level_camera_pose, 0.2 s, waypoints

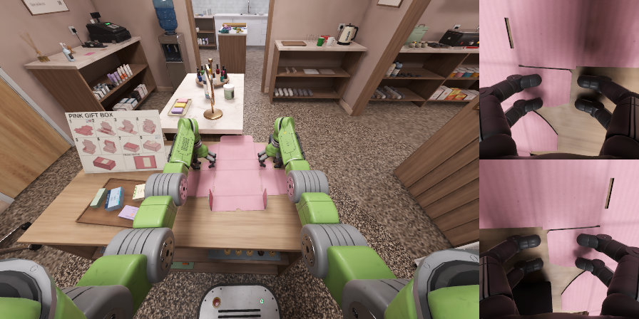R 159 652 571, -13 99 0, -99 -13 -3, 44, tips 18 -30 131, 18 30 130, -18 30 130, -18 -31 130. L -184 652 562, 14 99 0, -99 14 -3, 44, tips 18 30 131, 18 -30 131, -18 -30 131, -18 30 130. Base. Camera 653, 0 73 68, 100 0 0
R540663393487599500401487497044t500500500i500500500m500500500r500500500 L454663391514599500401514497044t500500500i500500500m500500500r500500500 B500500500

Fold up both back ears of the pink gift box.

R538663393487599500401487497045t500499500r500500501 L456663391514599500401514497045i500501500
